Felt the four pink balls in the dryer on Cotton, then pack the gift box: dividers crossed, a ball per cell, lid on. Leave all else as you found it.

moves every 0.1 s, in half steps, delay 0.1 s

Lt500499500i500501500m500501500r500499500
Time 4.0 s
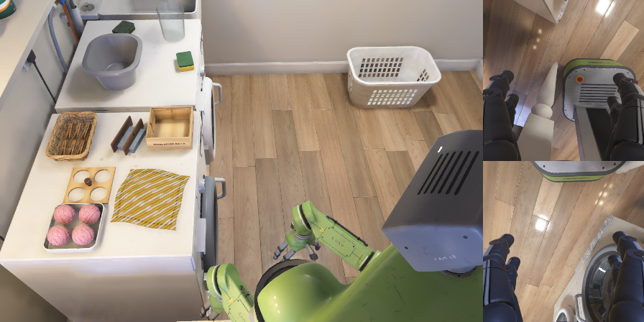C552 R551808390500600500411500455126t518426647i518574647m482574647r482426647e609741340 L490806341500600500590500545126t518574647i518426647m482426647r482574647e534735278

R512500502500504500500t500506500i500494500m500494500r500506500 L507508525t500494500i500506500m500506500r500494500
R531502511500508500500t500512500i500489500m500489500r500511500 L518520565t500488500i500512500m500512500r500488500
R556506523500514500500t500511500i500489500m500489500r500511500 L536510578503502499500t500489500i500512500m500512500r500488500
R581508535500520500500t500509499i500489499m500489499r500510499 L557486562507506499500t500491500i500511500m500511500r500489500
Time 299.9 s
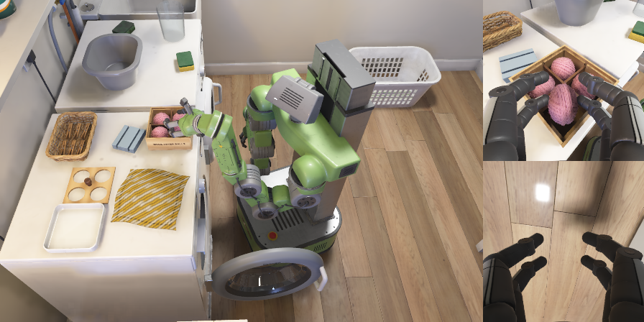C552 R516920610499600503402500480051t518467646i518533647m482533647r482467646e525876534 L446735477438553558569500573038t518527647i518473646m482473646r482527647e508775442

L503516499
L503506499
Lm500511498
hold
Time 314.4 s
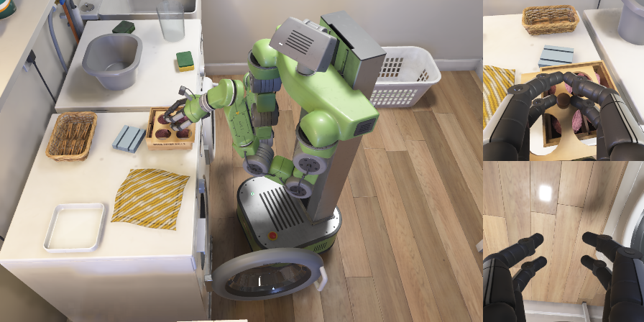C552 R515865610499600503402500480051t518467646i518533647m482533647r482467646e525821534 L442730476419557512515501599000t518506646i518493646m482484646r482517646e517766460

L478494538489500512500
L483500530492500509500
L492508518496500507500
L500510509
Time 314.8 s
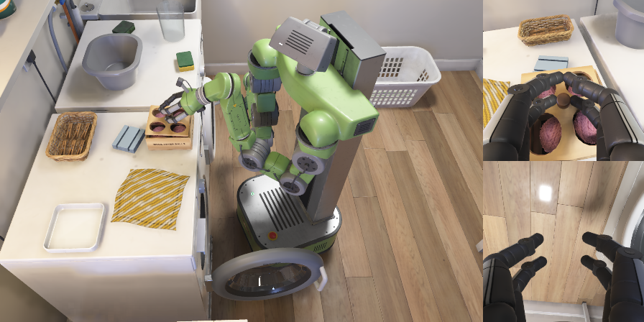C552 R515865610499600503402500480051t518467646i518533647m482533647r482467646e525821534 L437729484415552508515509599000t518506646i518493646m482484646r482517646e514768467

L504508505
L509504505
L509502508
L508502507502500497500
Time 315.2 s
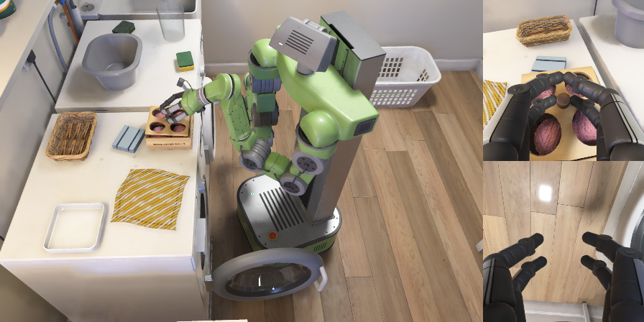C552 R515865610499600503402500480051t518467646i518533647m482533647r482467646e525821534 L437731486414551508515510598000t518506646i518493646m482484646r482517646e515771468

L505506503505500496500
L504508500506500494500
L503510499507500492500
L503512499507500492500
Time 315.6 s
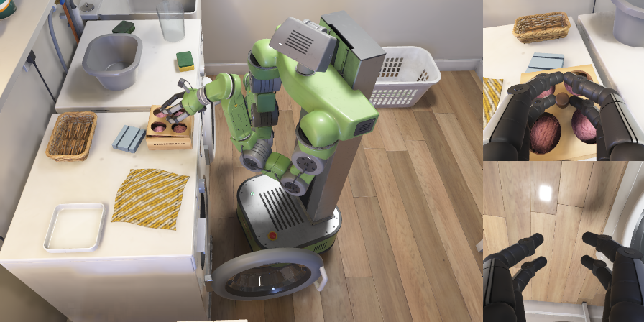C552 R515865610499600503402500480051t518467646i518533647m482533647r482467646e525821534 L438732486416553509515507599000t518506646i518493646m482483647r482516646e516771468

L501512498507500495500
L502512497507500495500
L502510497506500494500
hold
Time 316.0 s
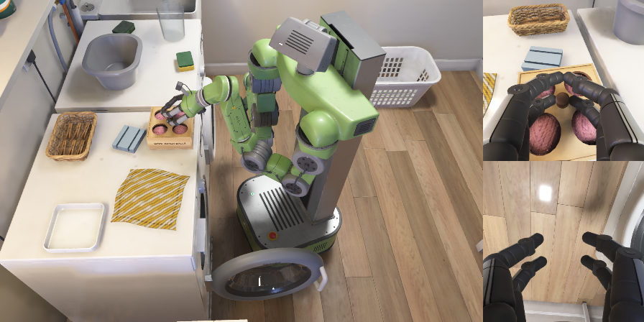C552 R515865610499600503402500480051t518467646i518533647m482533647r482467646e525821534 L438735486418556512515501599000t518506646i518493646m482483647r482516646e516770466

hold
hold
Lt500500499i500501499m500504499r500498500
Lt500510501i500491501m500497500r500505501
Lt500521501i500480501m500489500r500512501
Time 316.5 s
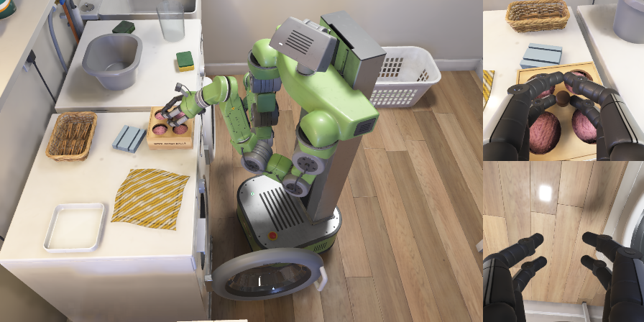C552 R515865610499600503402500480051t518467646i518533647m482533647r482467646e525821534 L438736486419557512515500599000t518507646i518493646m482483647r482517646e516770465

Lt500523501i500477501m500486500r500514501
Lr500511500
hold
Lm500498500
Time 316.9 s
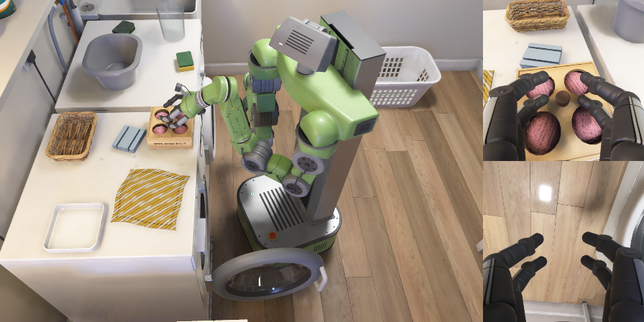C552 R515865610499600503402500480051t518467646i518533647m482533647r482467646e525821534 L438736486419558512515500599045t518531647i518470647m482470647r482530647e516770465

hold
hold
L503496499
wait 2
L504488498
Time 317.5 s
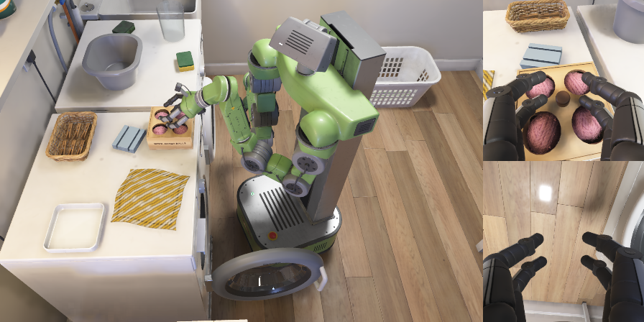C552 R515865610499600503402500480051t518467646i518533647m482533647r482467646e525821534 L438735486419558512515500599046t518531647i518469647m482469647r482531647e516770465

L509470496
L514456496
L515452497
L513462498
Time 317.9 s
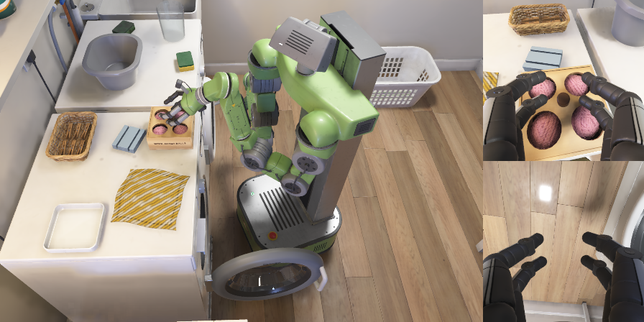C552 R515865610499600503402500480051t518467646i518533647m482533647r482467646e525821534 L439731486419558512515500599046t518531647i518469647m482469647r482531647e516766466

hold
L503494499
hold
hold
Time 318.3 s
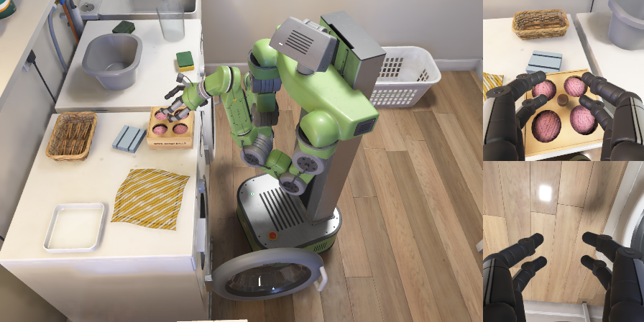C552 R515865610499600503402500480051t518467646i518533647m482533647r482467646e525821534 L440726486419558512515500599046t518531647i518469647m482469647r482531647e516761466

B498500503
B493500511
B485499524
B476499537
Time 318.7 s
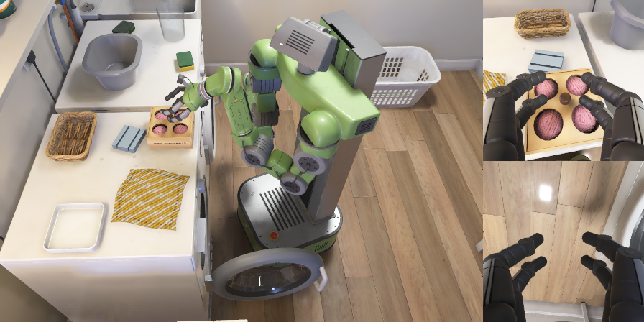C552 R515865609500600503402500478051t518467646i518533647m482533647r482467646e526821534 L442726484419558510513500599046t518531647i518469647m482469647r482531647e517761466

B468498548
B461497558
B456496566
B453496573
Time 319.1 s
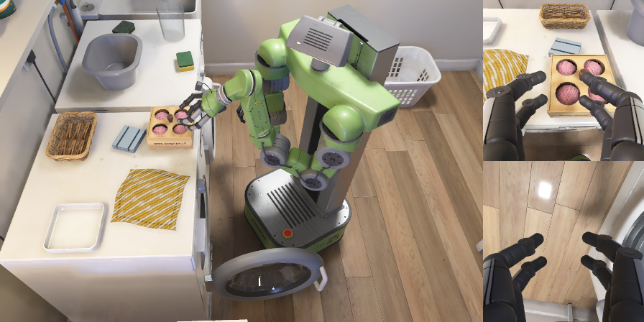C552 R511865608499600503407500464051t518467646i518533647m482533647r482467646e532821534 L458726473418558499498500600046t518531647i518469647m482469647r482531647e533761466

B450496577
B448495580
B448495580
B450495578
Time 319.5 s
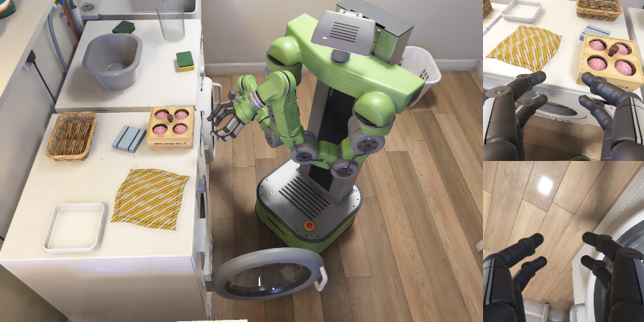C552 R507865604498600503417500444051t518467646i518533647m482533647r482467646e544821537 L485726460421558480476500597047t518531647i518469647m482469647r482531647e559761470

B453496574
B456496568
L501500498 B462497559
B468498549
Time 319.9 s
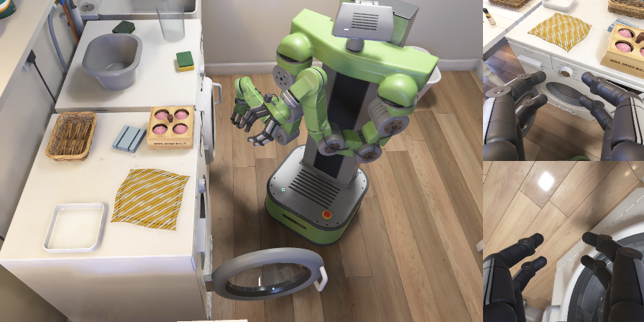C552 R503865600498600502431500428051t518467646i518533647m482533647r482467646e553821542 L512726455426557464456500590047t518531647i518469647m482469647r482531647e583761480

B476499538
B483499526
B492500513
hold
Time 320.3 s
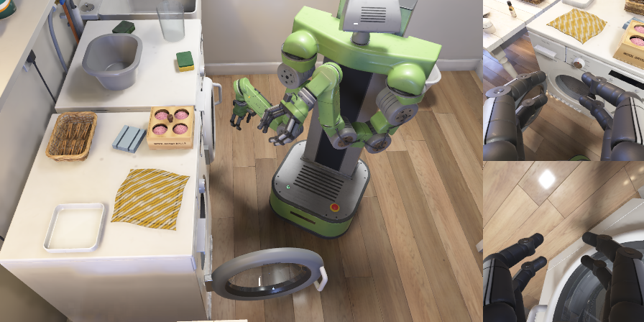C552 R502865597497600502438500422051t518467646i518533647m482533647r482467646e558821545 L525725454430557457448500585047t518531647i518469647m482469647r482531647e594761487

hold
hold
hold
hold
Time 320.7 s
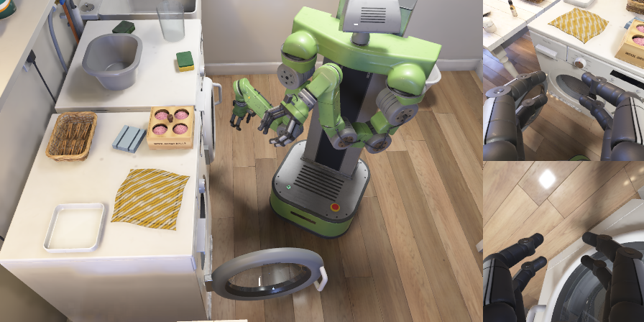C552 R502865597497600502438500421051t518467646i518533647m482533647r482467646e558821545 L525726453431558457447500585047t518531647i518469647m482469647r482531647e595761488

L511512493500502500500
L523532481501504498500
L538556466500506496500
L548572456501508494500
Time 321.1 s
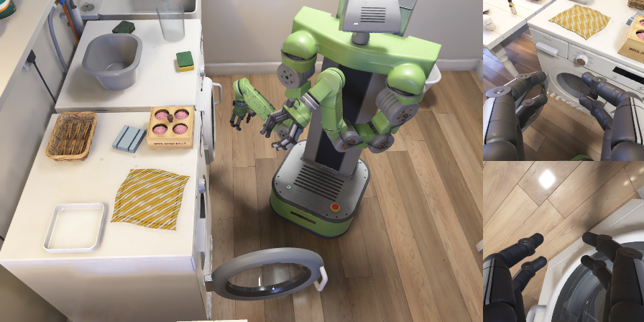C552 R502865597497600502438500421051t518467646i518533647m482533647r482467646e558821545 L528730451430558458449500586047t518531647i518469647m482469647r482531647e597764486

L551580451501510494500
Re501500498 L553584447501510494500e556564474
L554586450501510494500e556560479
Re499502502 L555586448502510492500e556558483
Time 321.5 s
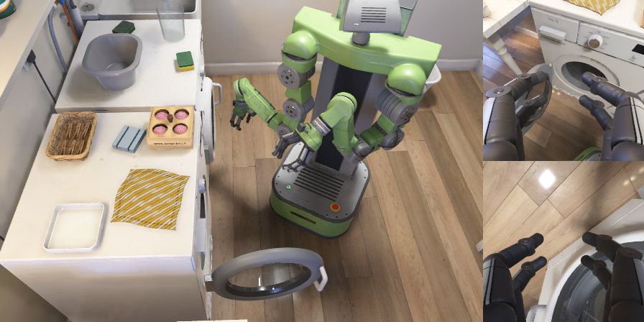C552 R502865597497600502438500421051t518467646i518533647m482533647r482467646e558821545 L538747441430561464455502589047t518531647i518469647m482469647r482531647e609776482

L555586448502510492500
L555584448501512494500
L554586450500512491500
L556584451500512491500
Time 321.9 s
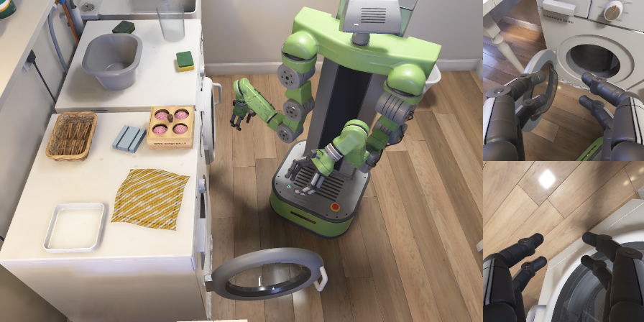C552 R502865597497600502438500421051t518467646i518533647m482533647r482467646e558821546 L551768429430565471464503593047t518531647i518469647m482469647r482531647e623790479

L557584449501514489500
L559584449501516489500
Re500498500 L559582449502518488500e525524489
L558582450502518488500
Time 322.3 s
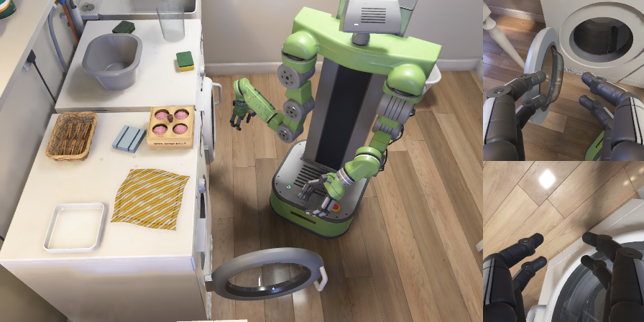C552 R502865597497600502438500421051t518467646i518533647m482533647r482467646e558821546 L561783420432570478474504596047t518531647i518469647m482469647r482531647e630795479

L560580451502520488500
L562582452502520488500
L561580450502522485500
L558580450502522485500
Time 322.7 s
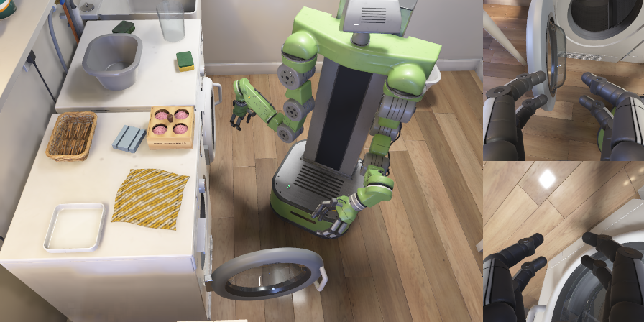C552 R502865597497600502438500421051t518467646i518533647m482533647r482467646e558821545 L574800410436576490488504599047t518531647i518469647m482469647r482531647e634798476

L557582449501520487500
L555584448502518488500
L550584448501516489500
Re500498500 L544586447500514491500e506516457
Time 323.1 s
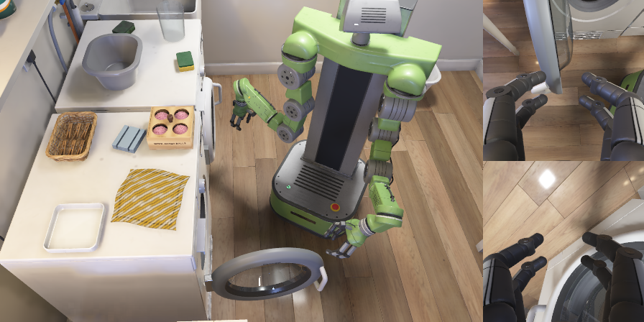C552 R502865597497600502438500421051t518467646i518533647m482533647r482467646e558821545 L585818400442582501504502600047t518531647i518469647m482469647r482531647e636799469

Re500496500 L538588446499512490500e504518456
L534588444499512490500
L534588444499510493500
L530584448499508493500
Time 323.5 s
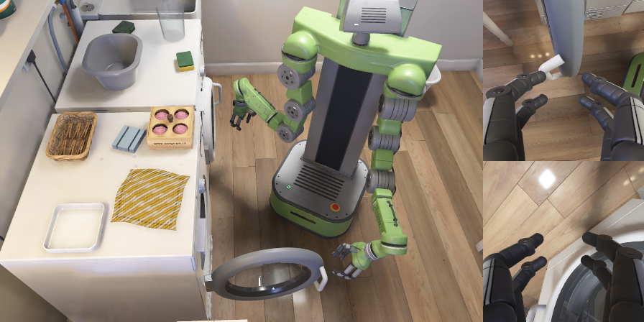C552 R502865597497600502438500421051t518467646i518533647m482533647r482467646e558821545 L594837388447585507514500599047t518531647i518469647m482469647r482531647e637801459

L524566458499506495500
L517546470498504496500
L508522486
L502506497
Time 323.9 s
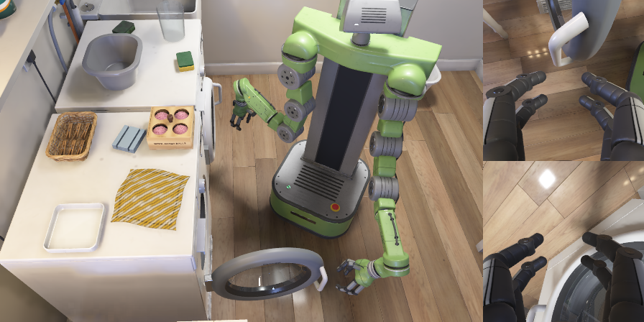C552 R502865597497600502438500421051t518467646i518533647m482533647r482467646e558821545 L598850381450586510519499598047t518531647i518469647m482469647r482531647e638800451

hold
L500498500498500499500
hold
L497498501t500497500i500503500m500503500r500497500
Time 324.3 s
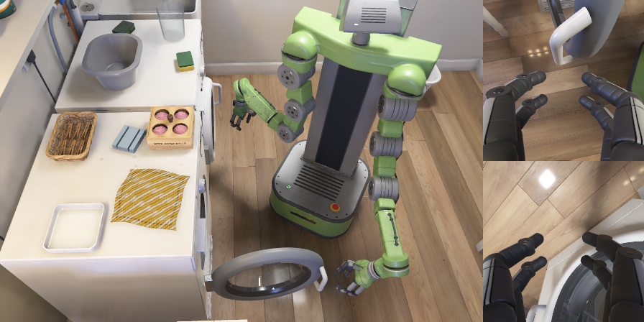C552 R502865597497600502438500421051t518467646i518533647m482533647r482467646e558821545 L598850380451586509519500598047t518531647i518469647m482469647r482531647e638800451

L489502503t500494500i500506500m500505500r500495500
L476506505500498500500m500505500r500495500
L459512507t500494500i500506500m500505500r500495500
L448516507500498500500t500497499i500504499m500503499r500497499
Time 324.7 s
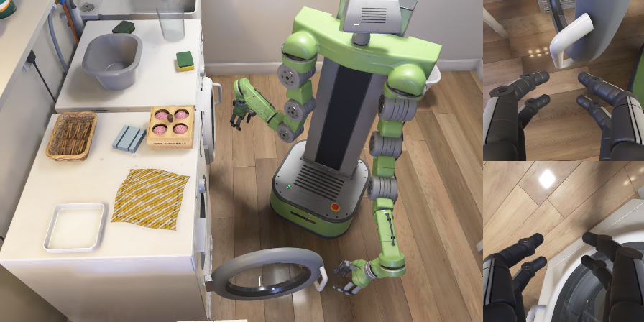C552 R502865597497600502438500421051t518467646i518533647m482533647r482467646e558821545 L594852381451586509518500598035t518525647i518475647m482474647r482526647e636801452

L445516503t500492498i500511497m500511497r500489497
L449514501t500498499i500503499m500502499r500498499
L457512499t500495499i500507498m500507499r500493499
L469510498t500503501i500496501m500497501r500503501
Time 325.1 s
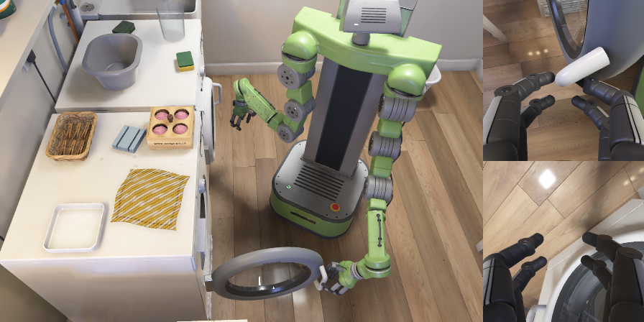C552 R502865597497600502438500421051t518467646i518533647m482533647r482467646e558821545 L584855381451587509518500598023t518520645i518481645m482480645r482520645e632801451

L485504498m500497501r500503501
Lt500504501
Lm500498501r500502501
hold
hold
